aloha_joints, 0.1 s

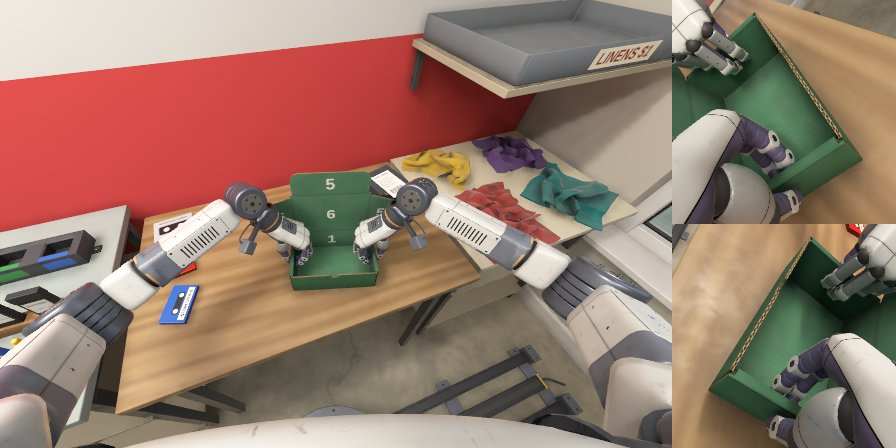R joints 48 37 -60 94 78 -72 -44, 500 -119 792, -1 -14 -99, 2 99 -14, 6, tips 14 36 124, 24 57 125, 6 57 126, -10 43 56, -22 41 51. L joints 45 31 -55 92 73 -77 -45, 505 90 792, -1 14 -99, 1 99 14, 6, tips 15 -37 124, 23 -58 125, 6 -58 125, -10 -42 56, -21 -42 51. Torso joints 672. Base. Camera 127 -4 1379, 64 -3 -76, -5 -100 0
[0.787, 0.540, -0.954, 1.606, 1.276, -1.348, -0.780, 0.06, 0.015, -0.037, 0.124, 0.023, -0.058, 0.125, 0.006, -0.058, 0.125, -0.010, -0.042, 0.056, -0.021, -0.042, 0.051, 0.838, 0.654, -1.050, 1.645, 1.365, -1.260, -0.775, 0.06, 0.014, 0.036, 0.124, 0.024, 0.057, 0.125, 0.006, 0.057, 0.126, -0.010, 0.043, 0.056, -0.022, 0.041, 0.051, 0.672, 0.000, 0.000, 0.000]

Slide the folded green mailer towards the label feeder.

[0.768, 0.553, -0.944, 1.621, 1.277, -1.326, -0.782, 0.06, 0.015, -0.036, 0.124, 0.023, -0.059, 0.125, 0.007, -0.059, 0.125, -0.010, -0.041, 0.056, -0.021, -0.042, 0.051, 0.828, 0.659, -1.042, 1.639, 1.380, -1.249, -0.802, 0.05, 0.014, 0.035, 0.124, 0.024, 0.058, 0.125, 0.006, 0.058, 0.126, -0.011, 0.043, 0.056, -0.022, 0.041, 0.051, 0.672, 0.000, 0.000, 0.000]
